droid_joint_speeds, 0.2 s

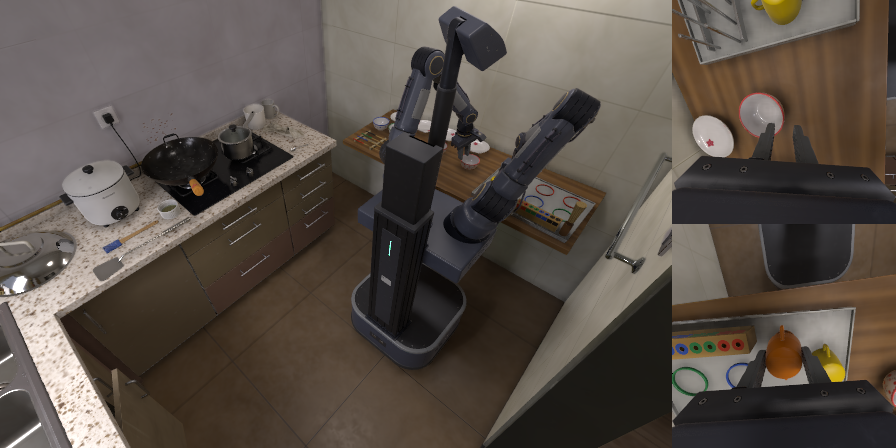R joints -12 23 -2 124 -30 41 37, 359 -167 816, 0 0 -100, 4 100 0, 49. L joints -36 31 -20 115 -19 30 106, 434 85 831, 21 -6 -98, -93 30 -22, 26. Torso joints 421. Base. Camera -914 -439 1782, 49 50 -72, 69 -73 -3

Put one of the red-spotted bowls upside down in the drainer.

[-0.01, 0.12, -0.05, 0.01, -0.06, -0.10, 0.08, 0.61, 0.07, 0.19, 0.00, -0.01, 0.01, -0.20, 0.00, 0.77, 0.000, 0.000, 0.000, 0.00]
